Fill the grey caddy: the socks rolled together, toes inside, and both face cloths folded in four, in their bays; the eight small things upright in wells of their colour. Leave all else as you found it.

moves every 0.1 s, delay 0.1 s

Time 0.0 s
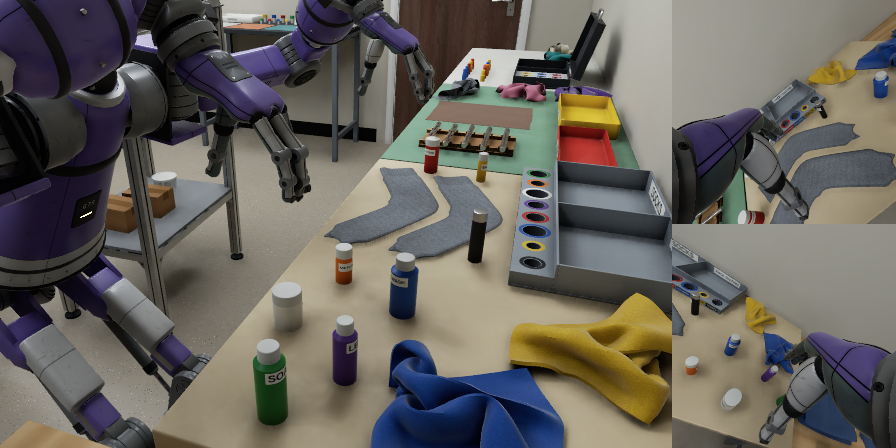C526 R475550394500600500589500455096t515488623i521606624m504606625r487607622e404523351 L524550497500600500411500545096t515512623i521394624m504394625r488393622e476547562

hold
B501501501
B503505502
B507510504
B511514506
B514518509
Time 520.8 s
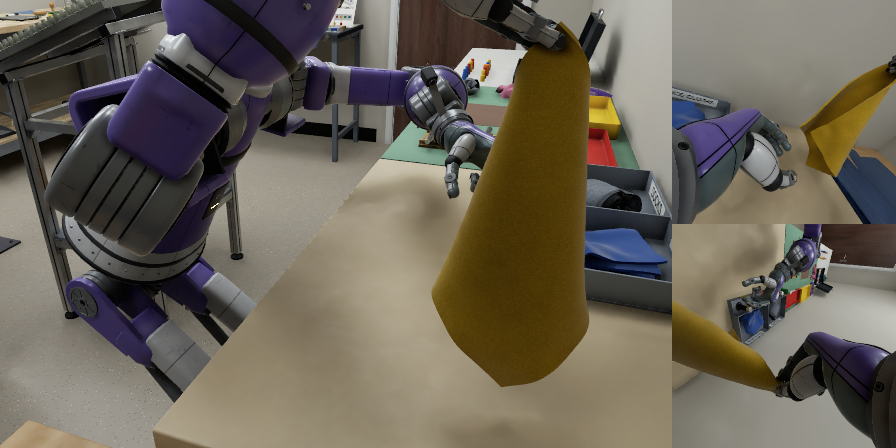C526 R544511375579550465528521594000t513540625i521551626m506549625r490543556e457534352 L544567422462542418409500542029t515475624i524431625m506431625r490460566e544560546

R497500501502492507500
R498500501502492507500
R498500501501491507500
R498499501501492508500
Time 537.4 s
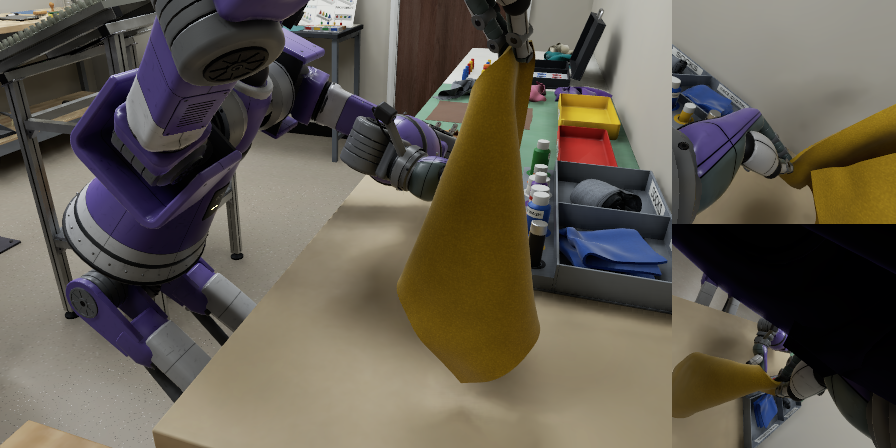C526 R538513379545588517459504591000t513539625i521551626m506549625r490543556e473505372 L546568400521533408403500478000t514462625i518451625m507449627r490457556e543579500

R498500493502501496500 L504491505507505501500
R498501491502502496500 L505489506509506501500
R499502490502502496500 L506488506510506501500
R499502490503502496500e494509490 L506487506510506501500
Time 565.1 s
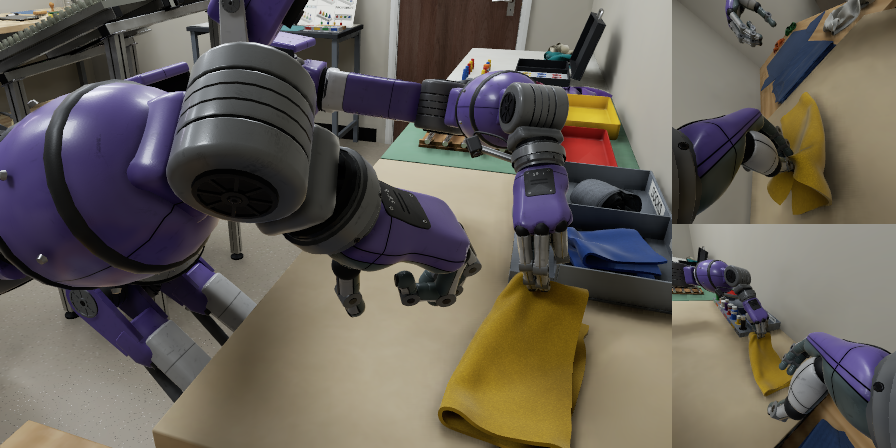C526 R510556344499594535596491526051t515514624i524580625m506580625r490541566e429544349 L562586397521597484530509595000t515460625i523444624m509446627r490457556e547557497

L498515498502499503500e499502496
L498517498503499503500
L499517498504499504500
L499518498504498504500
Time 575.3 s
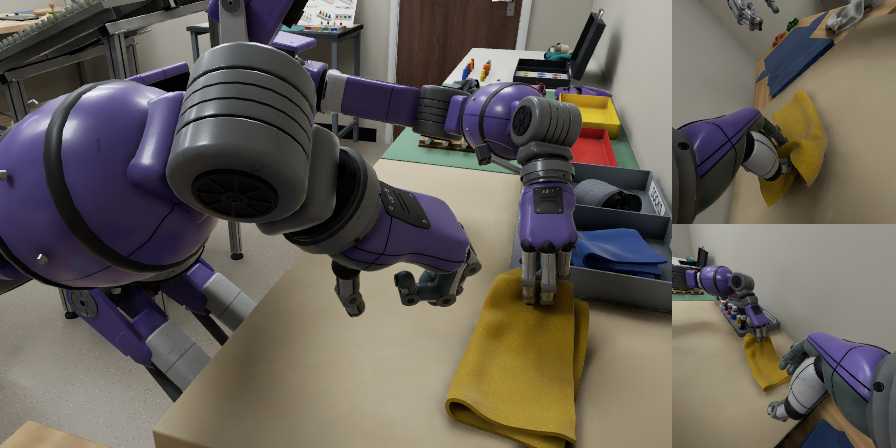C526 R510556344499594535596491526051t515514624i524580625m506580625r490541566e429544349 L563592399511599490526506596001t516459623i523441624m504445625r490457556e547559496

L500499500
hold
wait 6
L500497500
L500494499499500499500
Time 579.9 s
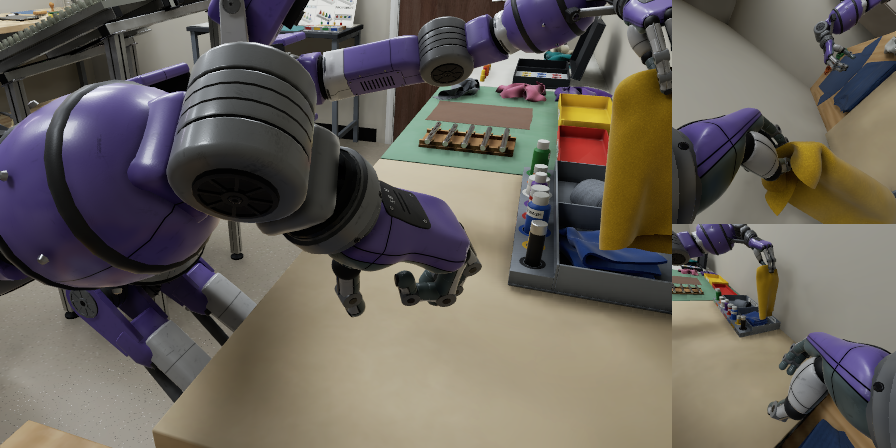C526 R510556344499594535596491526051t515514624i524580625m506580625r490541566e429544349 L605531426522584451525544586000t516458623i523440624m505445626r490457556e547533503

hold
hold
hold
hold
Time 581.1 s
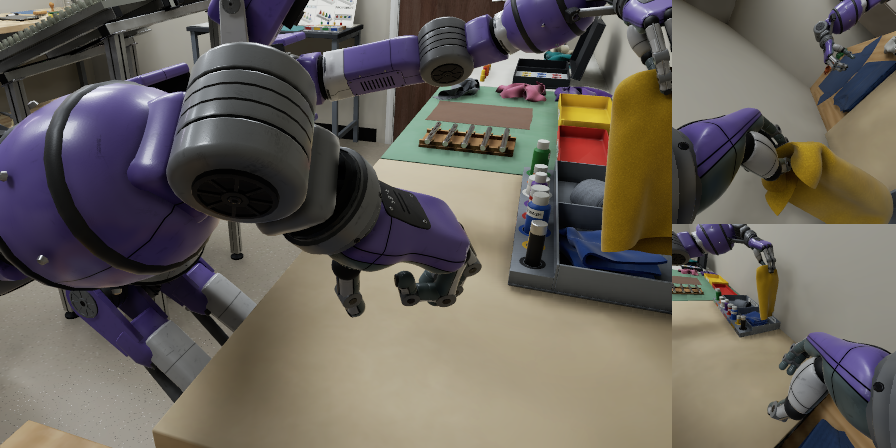C526 R510556344499594535596491526051t515514624i524580625m506580625r490541566e429544349 L605531426522584451525544586000t516458623i523440624m505445626r490457556e547534503

hold
hold
hold
hold
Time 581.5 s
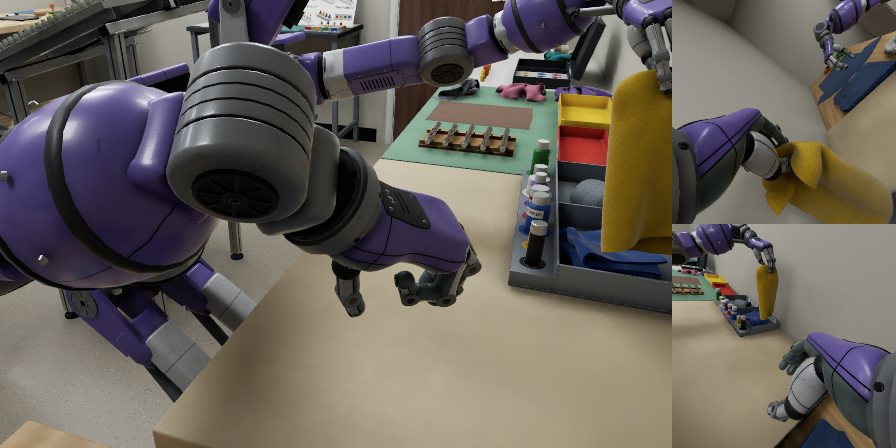C526 R510556344499594535596491526051t515514624i524580625m506580625r490541566e429544349 L605531426522584451525544586000t516458623i523440624m505445626r490457556e547534503

hold
hold
hold
hold
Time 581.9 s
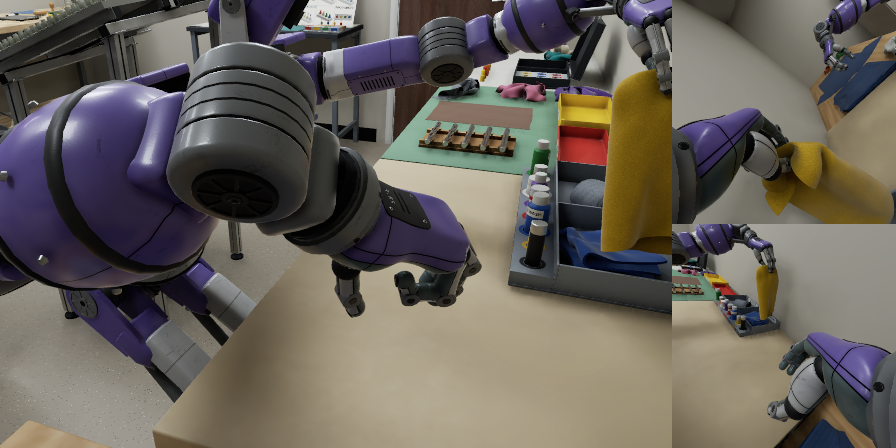C526 R510556344499594535596491526051t515514624i524580625m506580625r490541566e429544349 L605531426522584451525544586000t516458623i523440624m505445626r490457556e547534503

hold
hold
hold
hold
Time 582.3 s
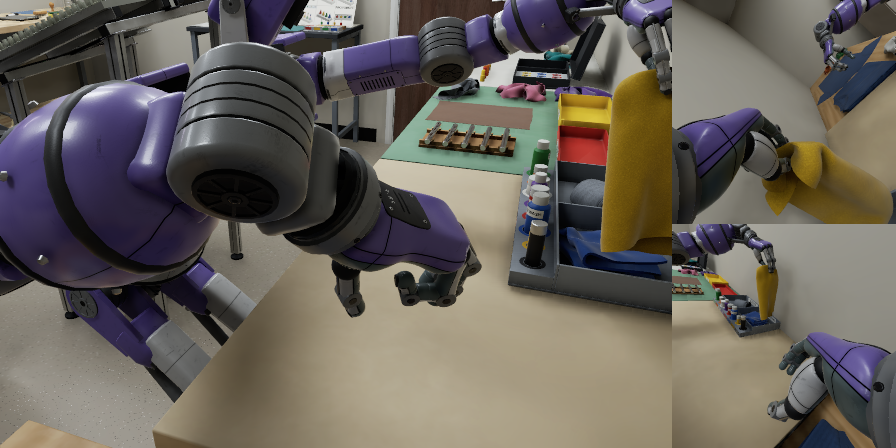C526 R510556344499594535596491526051t515514624i524580625m506580625r490541566e429544349 L605531426522584451525544586000t516458623i523440624m505445626r490457556e547534503

hold
hold
hold
hold
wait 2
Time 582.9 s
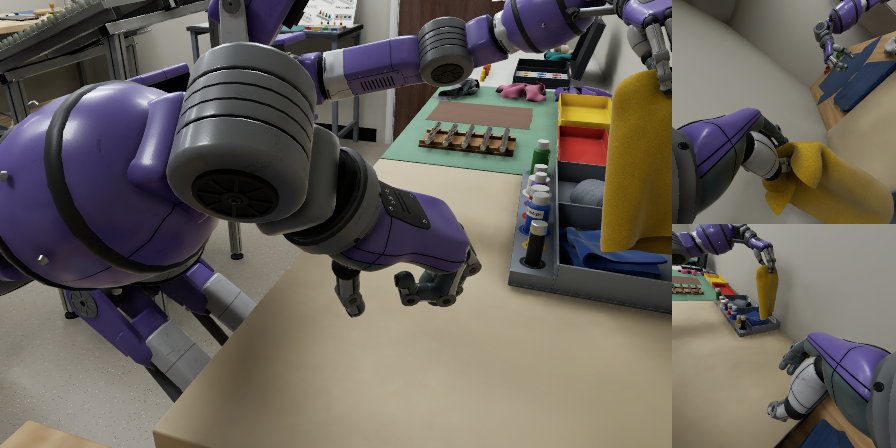C526 R510556344499594535596491526051t515514624i524580625m506580625r490541566e429544349 L605531426522584451525544586000t516458623i523440624m505445626r490457556e547534503

hold
L500500501
L500501502499501500500
L501501505498502501500
L501501506498503501500
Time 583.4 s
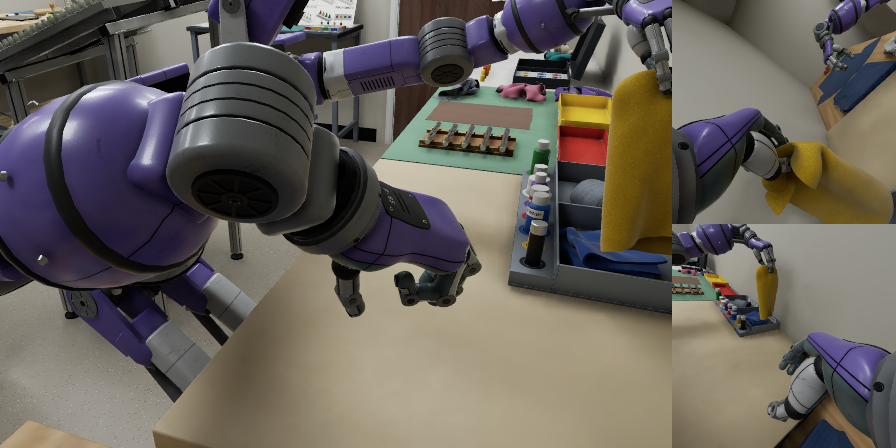C526 R510556344499594535596491526051t515514624i524580625m506580625r490541566e429544349 L605531427522584450525544586000t516458623i523440624m505445626r490457556e547534503

L500502507498504501500
L500502508498504501500
L501503510498504501500
L501502510497504501500
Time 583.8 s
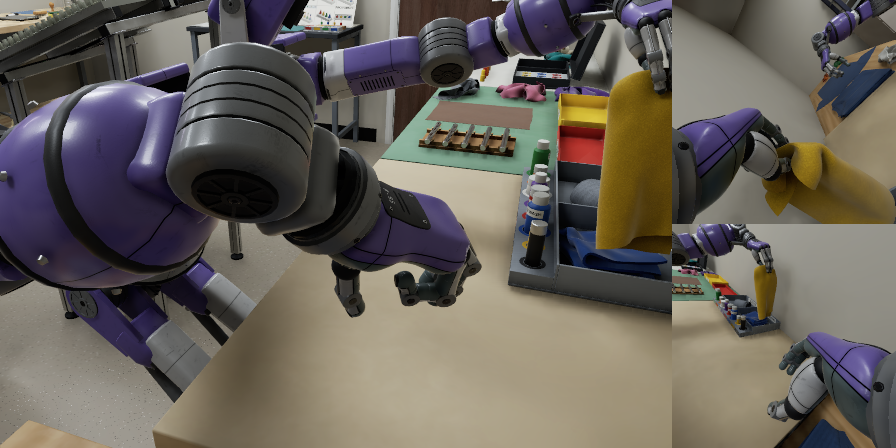C526 R510556344499594535596491526051t515514624i524580625m506580625r490541566e429544349 L605532430518583447529547583000t516458623i523440624m505445626r490457556e547534504

L501502509498504501500
L502502509498504501500
L501502507498504501500
L500503506499503501500t502477489e492482487
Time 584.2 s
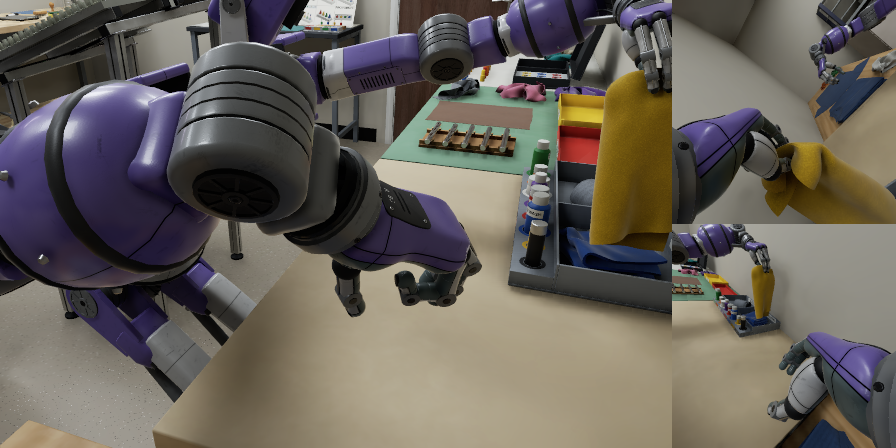C526 R510556344499594535596491526051t515514624i524580625m506580625r490541566e429544349 L605533434513580442534552579000t516458623i524440624m505445626r490457556e546530501

L499501504499502501500e492486489
L498500503e496489493
L499501502e498494496
hold
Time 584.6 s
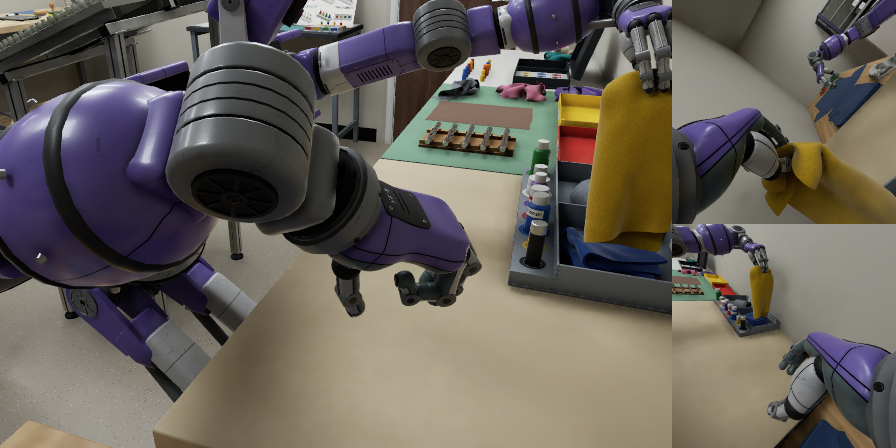C526 R510556344499594535596491526051t515514624i524580625m506580625r490541566e429544349 L605534436510580440535553577000t516458623i524440624m505444626r490457556e543525498

hold
hold
hold
hold
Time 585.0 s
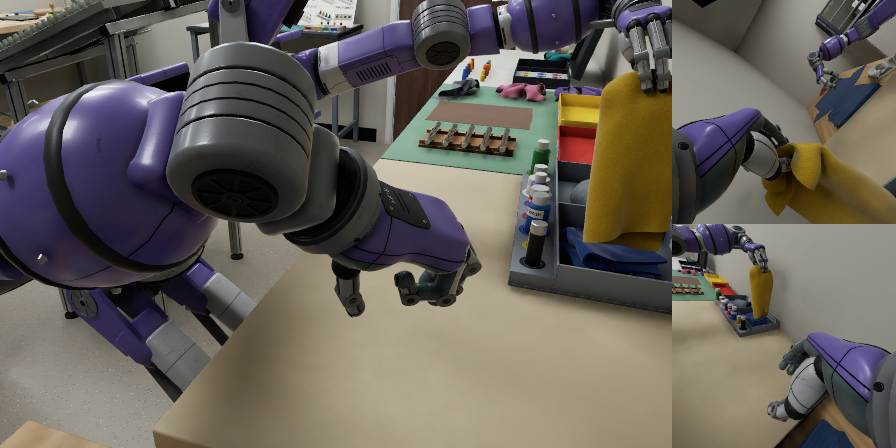C526 R510556344499594535596491526051t515514624i524580625m506580625r490541566e429544349 L605534436510580441535553577000t516458623i524440624m505445626r490457556e543525498

hold
hold
hold
hold
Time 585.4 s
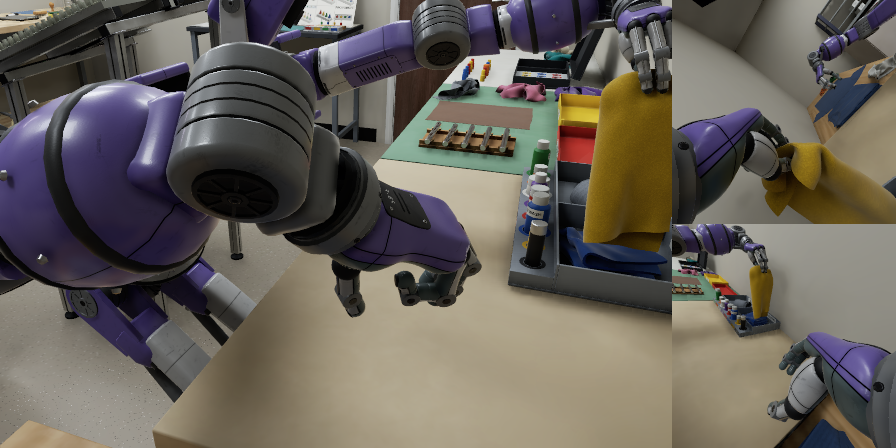C526 R510556344499594535596491526051t515514624i524580625m506580625r490541566e429544349 L605534436510580441535553577000t516458623i524440624m505445626r490457556e543525498

L501502500
L502504501e507510508
L504507501499500500500e507516511
L505509503e507517510
L505511503499499500500e504511506
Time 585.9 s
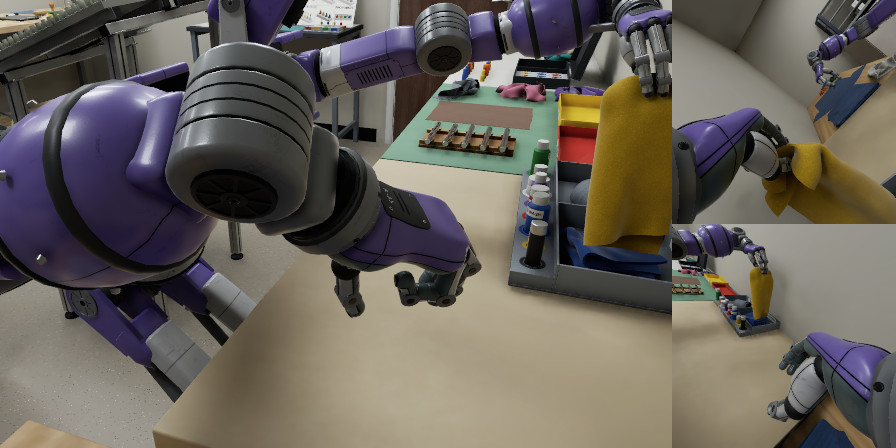C526 R510556344499594535596491526051t515514624i524580625m506580625r490541566e429544349 L606536436510580440535553577000t516457623i524440624m505444626r490457556e546531501

L506513505e505513507
Re500500501 L505513506500499500500e506517514
L504512509501499499500e506518517
L504511510502499499500
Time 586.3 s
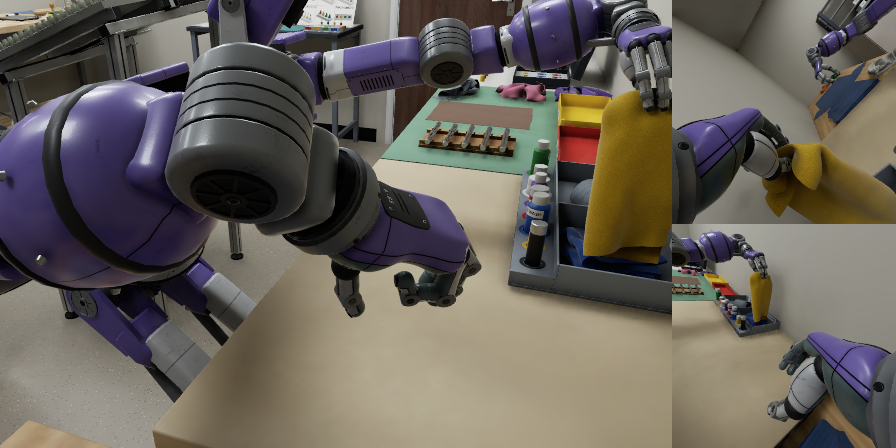C526 R510556344499594535596491526051t515514624i524580625m506580625r490541566e429544349 L608541438511579440534553577000t516457623i524440624m505444626r490457556e548535504

L504511510502498499500
L503510511503498499500
L503510511503498499500
L503510511503498499500
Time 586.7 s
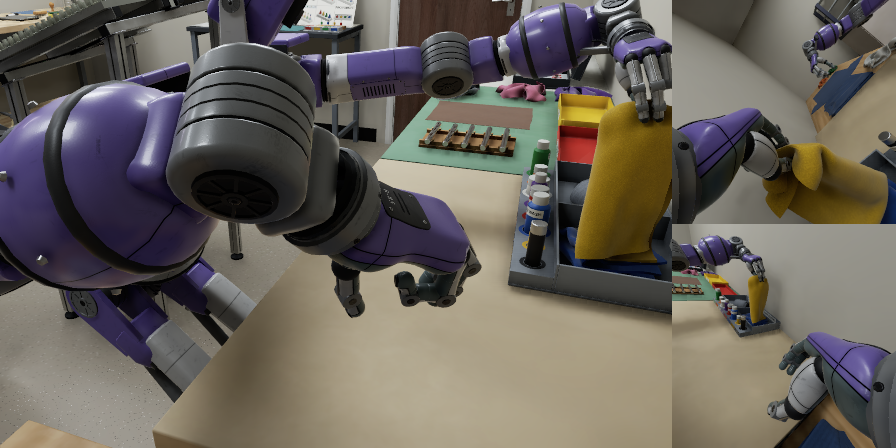C526 R510556344499594535596491526051t515514624i524580625m506580625r490541566e429544349 L610546444515582444533549581000t516458623i524440624m505445626r490457556e550542512

L503510511503498499500
L503510510503499499500
L502511510503499499500
L502511510503498499500
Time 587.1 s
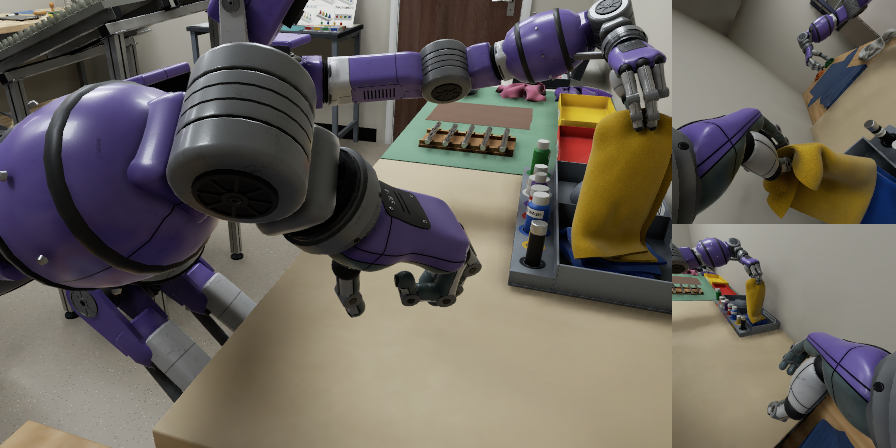C526 R510556344499594535596491526051t515514624i524580625m506580625r490541566e429544349 L611551448517584448532545584000t516458623i524440624m505445626r490457556e550546517

L502511510504498499500
L501511510504498499500
L501510510504498498500
L502511510504498498500
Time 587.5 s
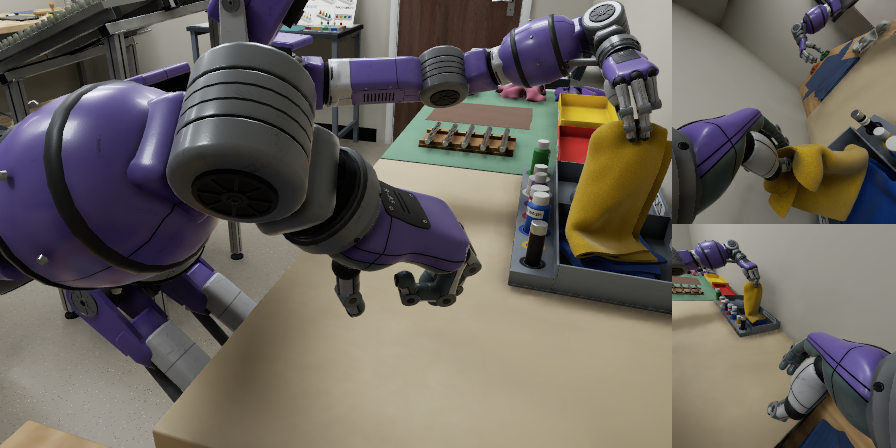C526 R510556344499594535596491526051t515514624i524580625m506580625r490541566e429544349 L612556453520586453530540587000t516458623i524440624m505445626r490457556e550549520

L502512510504498499500
L501512509504498499500
L501512509504498499500
L501512508505498499500
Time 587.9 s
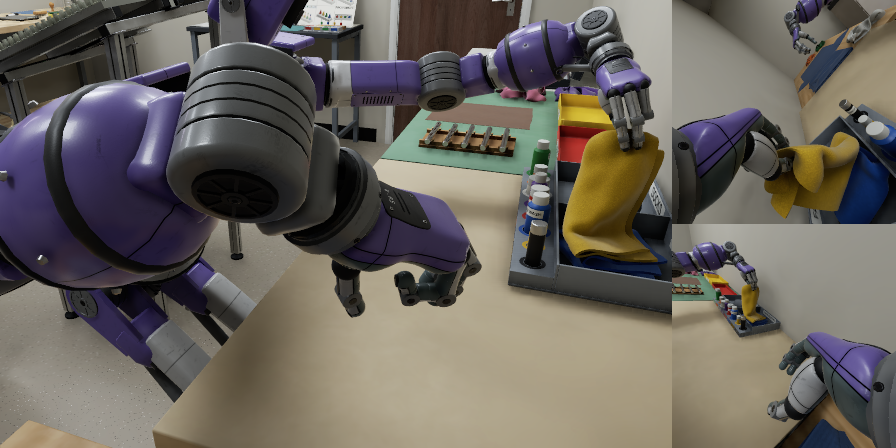C526 R510556344499594535596491526051t515514624i524580625m506580625r490541566e429544349 L613561457524588459528534590000t516458623i523440624m505445626r490457556e550552525

L501512509505498499500
L501512508505499500500i498510497
L501513508505499500500
L501511507505498499500
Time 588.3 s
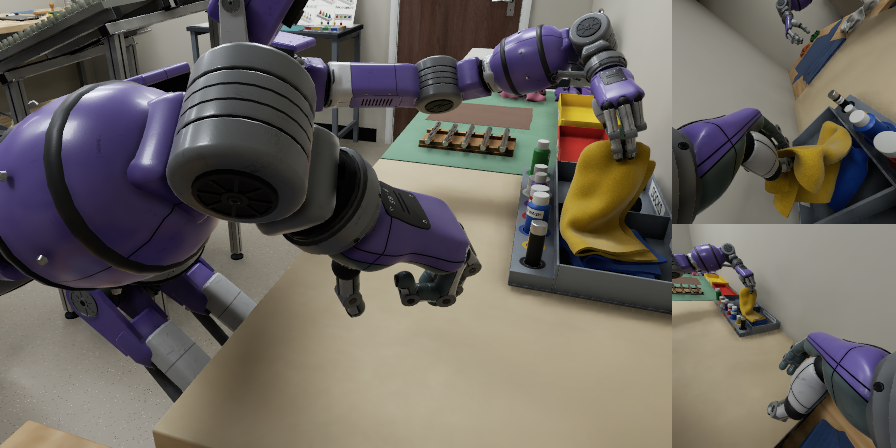C526 R510556344499594535596491526051t515514624i524580625m506580625r490541566e429544349 L614566461525591466526527593000t516458623i523441624m505445626r490457556e549554528

L501508505504498499500
L500505503
L500503502501500500500
L500501501501500500500
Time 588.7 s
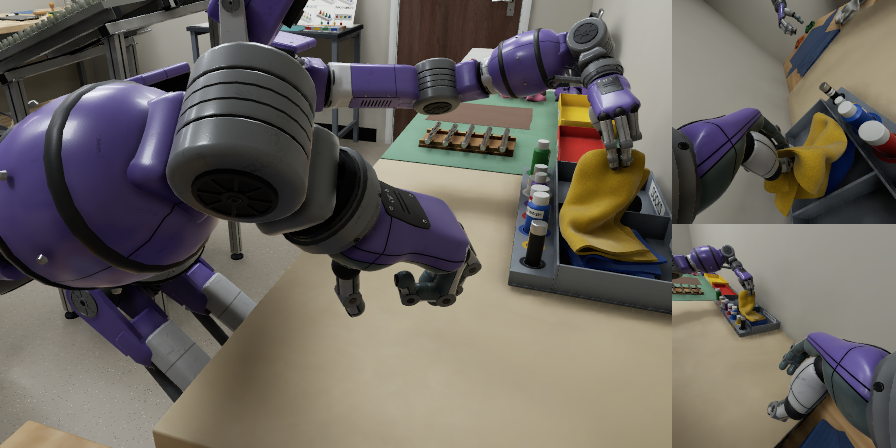C526 R510556344499594535596491526051t515514624i524580625m506580625r490541566e429544349 L614570464527592472524522595000t516458623i523441624m505445625r490457556e549555530

hold
L500500500
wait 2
L500502501
L501503502
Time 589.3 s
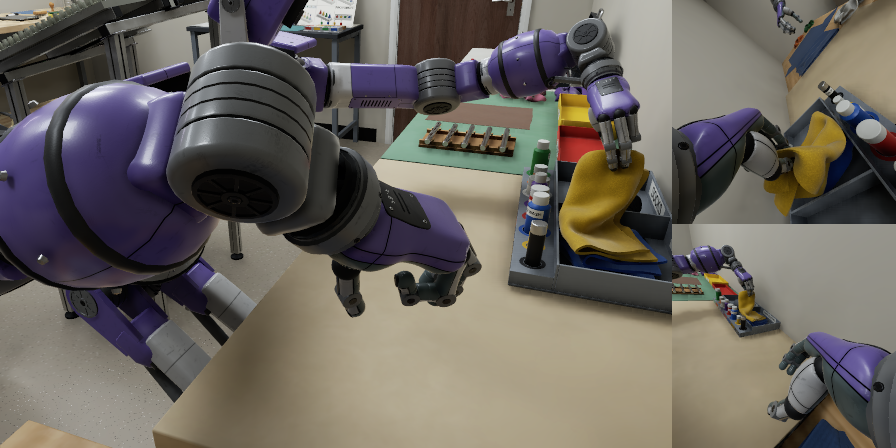C526 R510556344499594535596491526051t515514624i524580625m506580625r490541566e429544349 L614571464527592473524521595000t516458623i523441624m505445625r490457556e549555530

L501505503499499500500
L501507504e498502508
L502509506499498501500e498503508
L502510506499498501500
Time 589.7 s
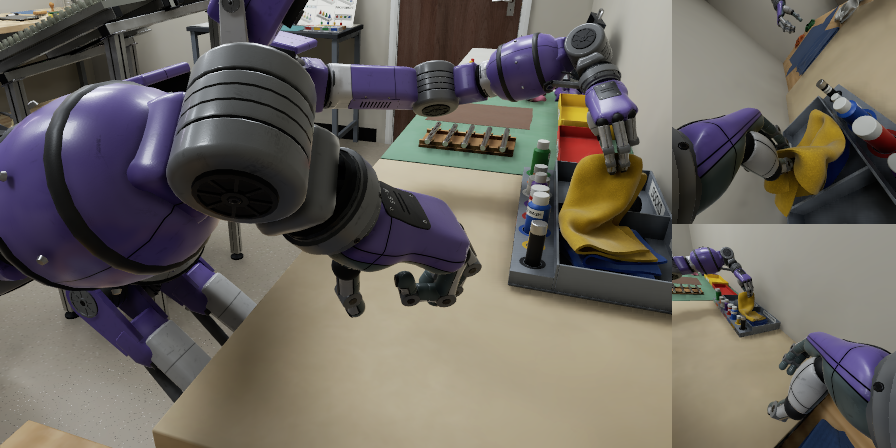C526 R510556344499594535596491526051t515514624i524580625m506580625r490541566e429544349 L614573465527592472523522595000t516458623i523441624m505445625r490457556e549556532

L501512506499498500500
L501511505499498500500
L500509500502498500500
L499508494505499500500
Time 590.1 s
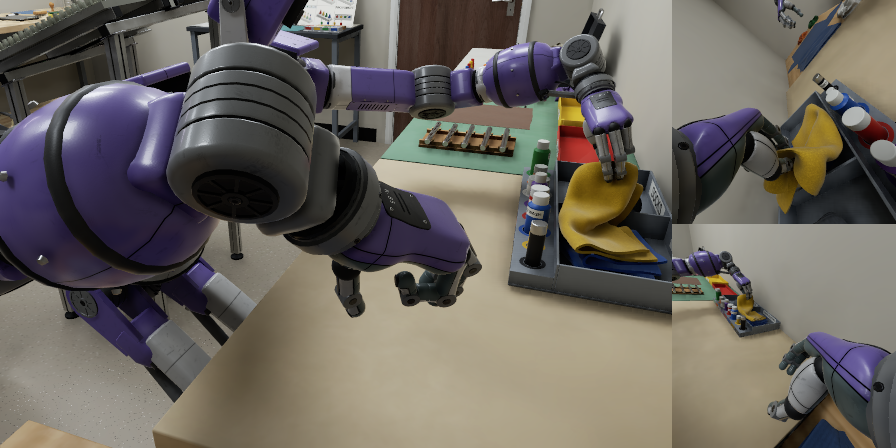C526 R510556344499594535596491526051t515514624i524580625m506580625r490541566e429544349 L615578468527592472520523595000t516458623i523441624m505445625r490457556e548560535

L497507489506499499500
L497505488507498499500
L496504488508498499500
L496503488507499499500
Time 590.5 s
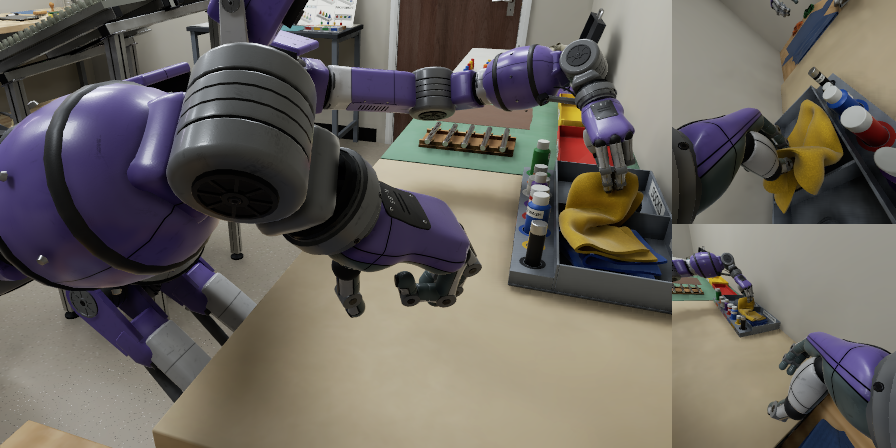C526 R510556344499594535596491526051t515514624i524580625m506580625r490541566e429544349 L614581464529594481518515597000t516458623i523441624m505445625r490457556e548559532

L496503487507499500500
L496504488507499500500
L496504488506499499500
L496503488506499499500
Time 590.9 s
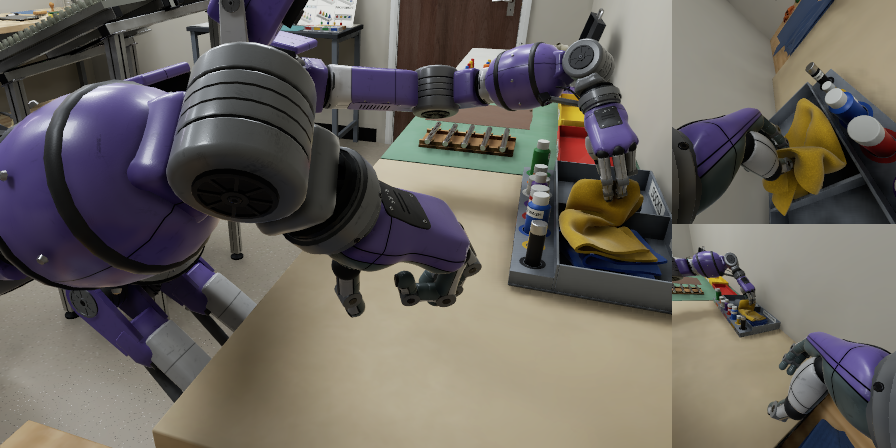C526 R510556344499594535596491526051t515514624i524580625m506580625r490541566e429544349 L612583459530595493516503599000t516458623i523441624m505446625r490457556e549557527

L495502487506499500500
L495503487505498500500m500514493
L495503488505498500500
L495502488505499500500
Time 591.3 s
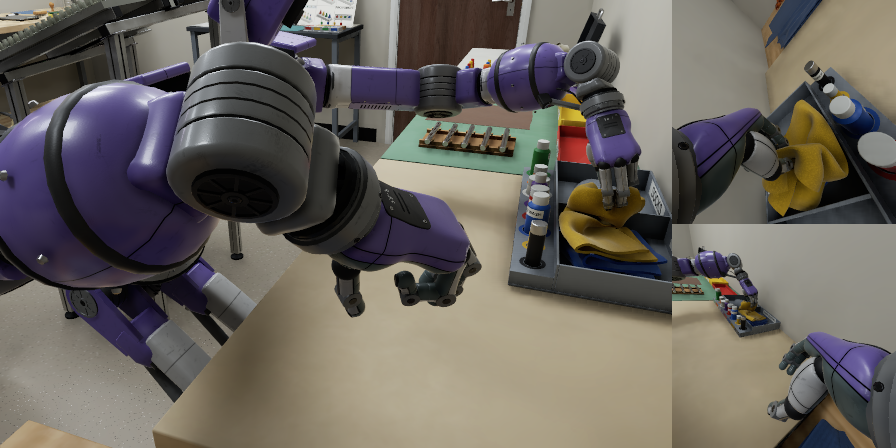C526 R510556344499594535596491526051t515514624i524580625m506580625r490541566e429544349 L610584454530595501514494599000t516459623i523441624m505446625r490457556e550556522

L495502488505499500500t502475488
L494503488505498500500
L495503488505498500500i499510496
L495502488504499500500
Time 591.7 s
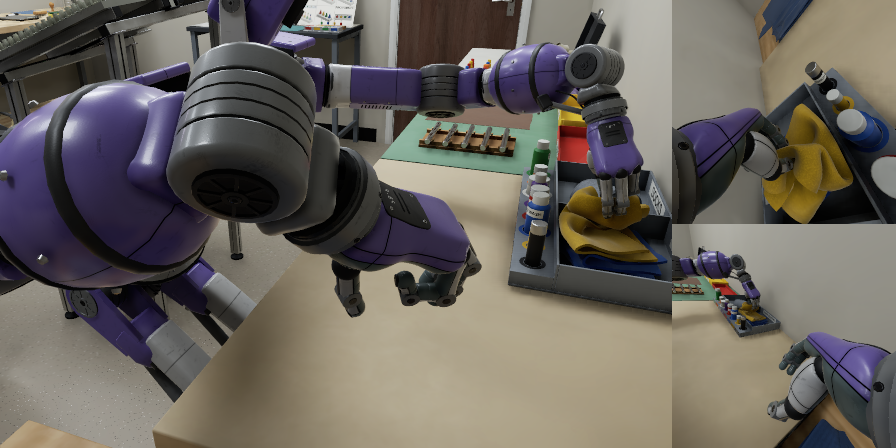C526 R510556344499594535596491526051t515514624i524580625m506580625r490541566e429544349 L608585449530595508512488598000t516459623i523441624m506446625r490457556e550555518

L495502490504499500500
L496501492503499500500e500494493
L498501495
L498501496501499500500i498509497
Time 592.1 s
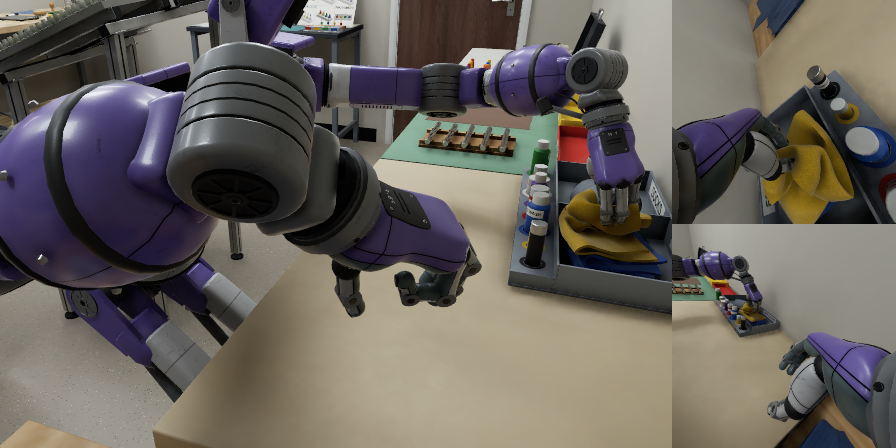C526 R510556344499594535596491526051t515514624i524580625m506580625r490541566e429544349 L606586445530594515510482598000t517459623i524442624m506446625r490457556e550552514

hold
hold
hold
hold
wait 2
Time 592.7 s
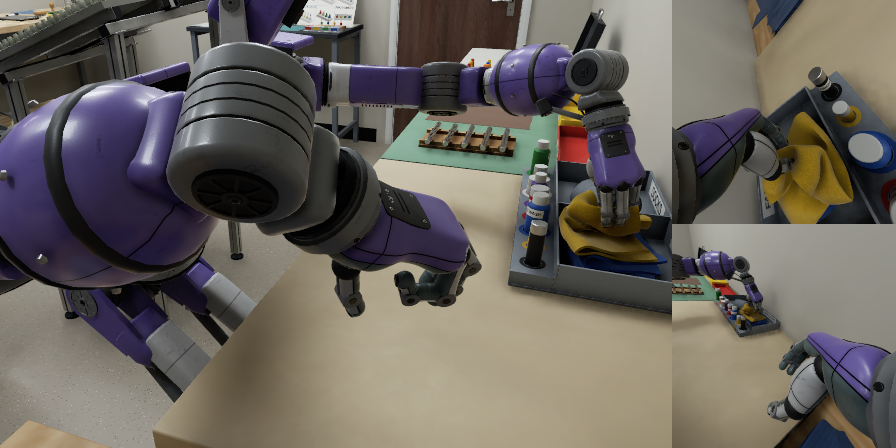C526 R510556344499594535596491526051t515514624i524580625m506580625r490541566e429544349 L606586444530594515509481598000t516459623i523442624m506446625r490457556e550552513

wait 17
L500500499
L500500498501499501500
L499501496502498501500
L499501495503497500500
L500501495503496500500
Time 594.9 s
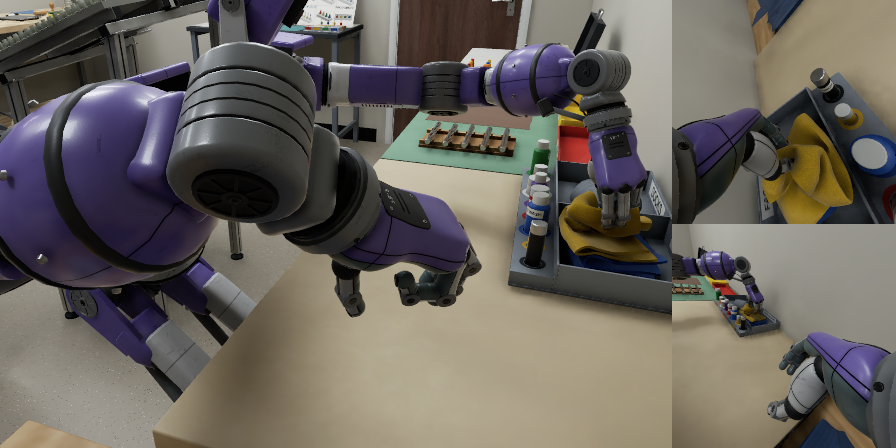C526 R510556344499594535596491526051t515514624i524580625m506580625r490541566e429544349 L605586443529594519507478597000t516459623i523442624m506446625r490457556e550552511

L499501495502497500500
L499501497502498500500
L500501498
hold
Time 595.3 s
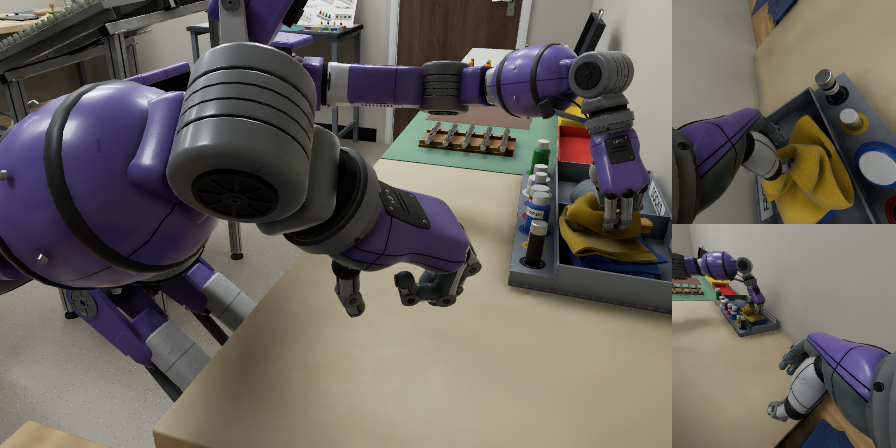C526 R510556344499594535596491526051t515514624i524580625m506580625r490541566e429544349 L605587441528594522504476597000t516459623i523442624m506446625r490457556e550551508

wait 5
Lt502476489i499508497m499512493
Lt500492496i500498500m500499498r500501503
Lt499518501i501482501m501480500r500503506
Lt499532501i500475501m502471500r500501507
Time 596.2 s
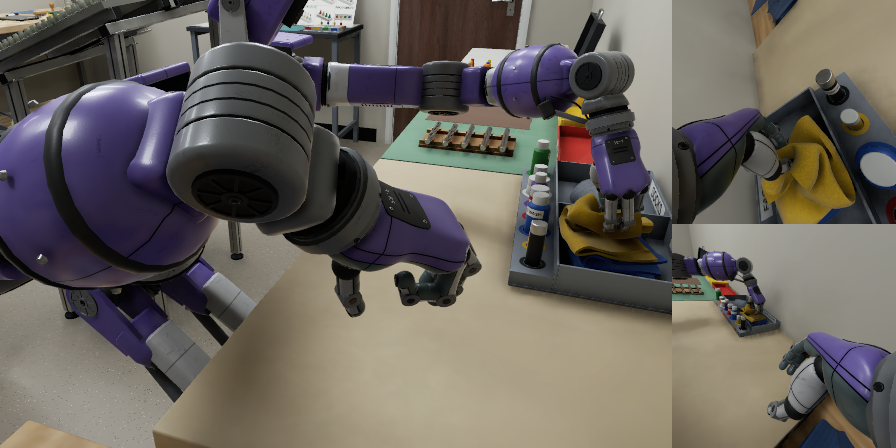C526 R510556344499594535596491526051t515514624i524580625m506580625r490541566e429544349 L605587441528593522504476597001t516459623i523441624m504445625r490458557e550551508

Lt499534501i500478500m501473500r500501506
Lt500519500i500489500m501486500r500500504
Lt500506500m500496500
hold
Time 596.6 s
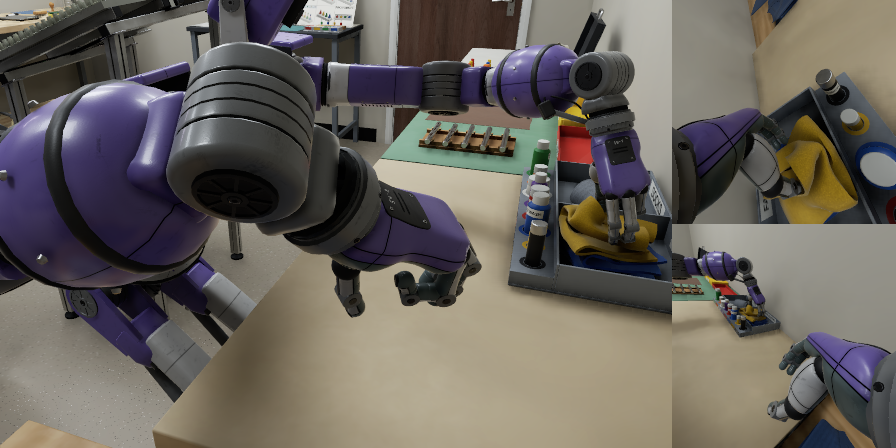C526 R510556344499594535596491526051t515514624i524580625m506580625r490541566e429544349 L605587441528593522504476597061t515491624i524415625m506415625r490460565e550551508

hold
hold
hold
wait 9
L499499499499500500500
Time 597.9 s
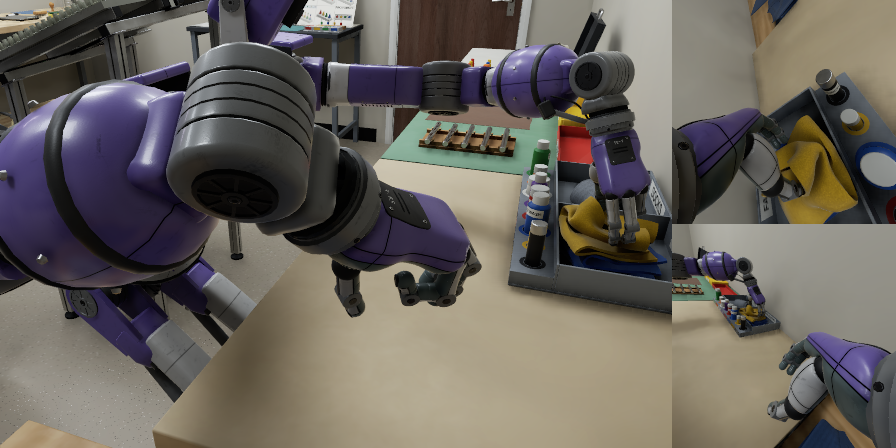C526 R510556344499594535596491526051t515514624i524580625m506580625r490541566e429544349 L605587441528593522504476597062t515492625i524414625m506414625r490460566e550551508

L498499497497500500500
L497499496496500500500
L496498494495501500500
L496497492493501500500
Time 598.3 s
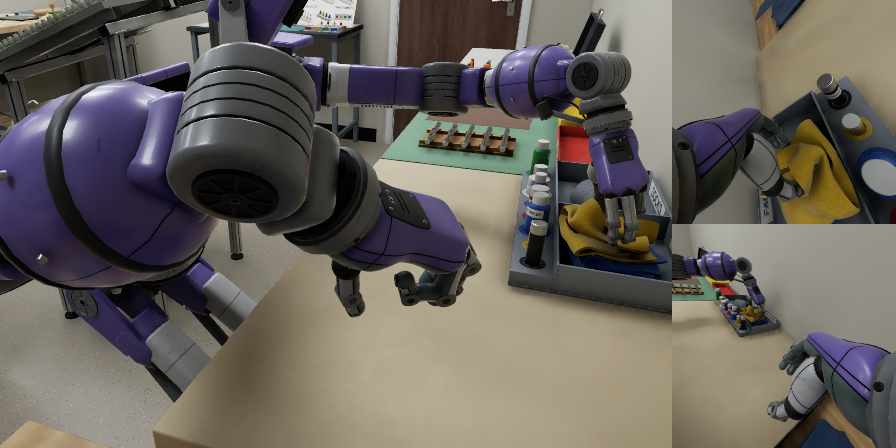C526 R510556344499594535596491526051t515514624i524580625m506580625r490541566e429544349 L604586439528595517504481598062t515492625i524414625m506414625r490460566e550552510

L495497492492501500500
L494497491491501500500
L494497491491501500500
L496497491492501501500
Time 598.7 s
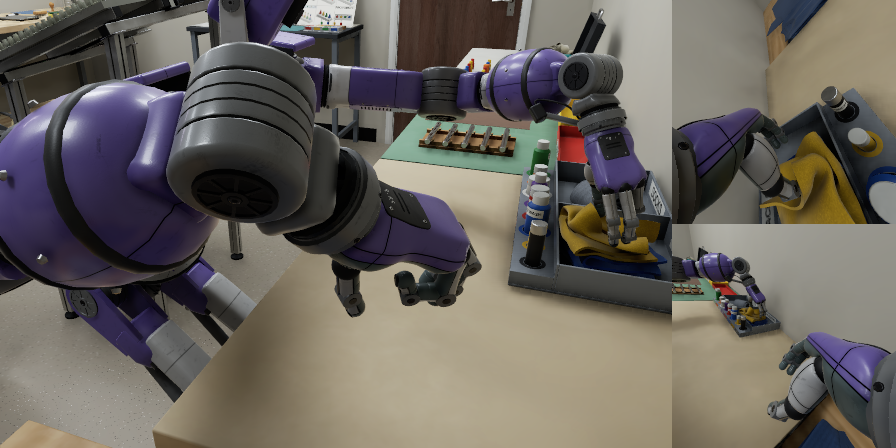C526 R510556344499594535596491526051t515514624i524580625m506580625r490541566e429544349 L602585435528596506505492600062t515492625i524414625m506414625r490460566e550555512

L496498491492502501500
L496499491492502500500
L497498491492501500500
L497499491492501501500
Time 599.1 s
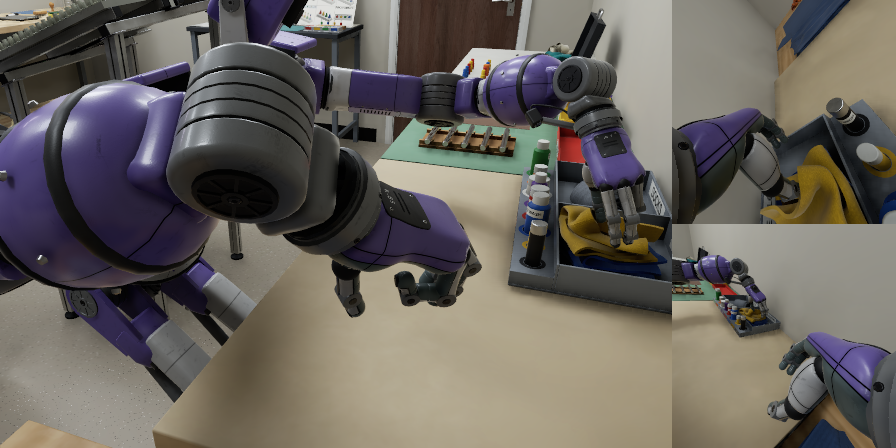C526 R510556344499594535596491526051t515514624i524580625m506580625r490541566e429544349 L600584431528596493508505600062t515492625i524414625m506414625r490460566e550558514

L497500490492501501500
L497500490492501501500
L497501489493502501500
L498502489494502500500
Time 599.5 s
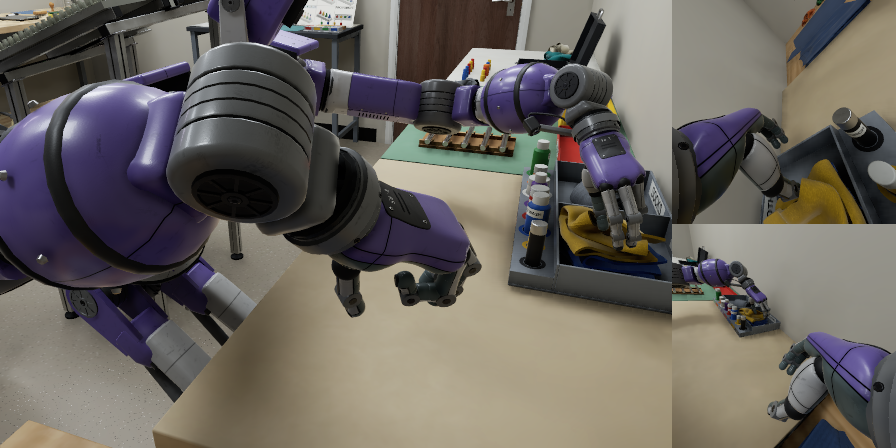C526 R510556344499594535596491526051t515514624i524580625m506580625r490541566e429544349 L599584426526595482509517598062t515492625i524414625m506414625r490460566e549562515

L498504489496501500500
L498503489497501500500
L499502489497501500500
L499501488
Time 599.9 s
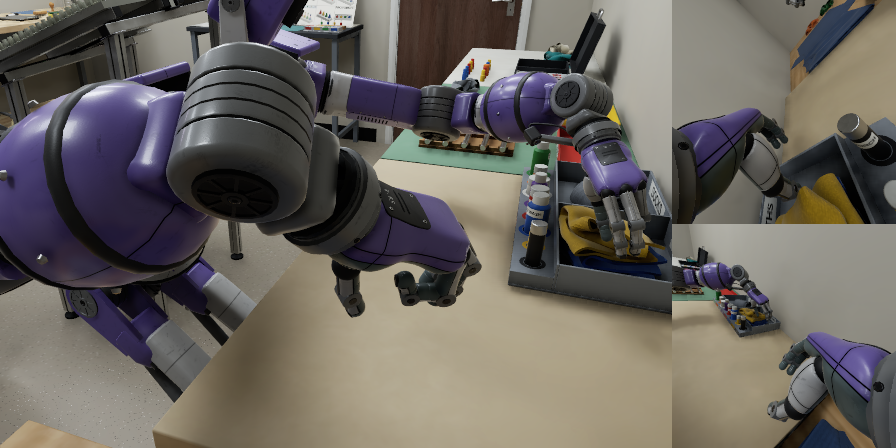C526 R510556344499594535596491526051t515514624i524580625m506580625r490541566e429544349 L598585421525594475511522597062t515492625i524414625m506414625r490460566e549564513

L498500488499501500500
L499499490e500496493
L499498492e500496495
L499498494e500497495
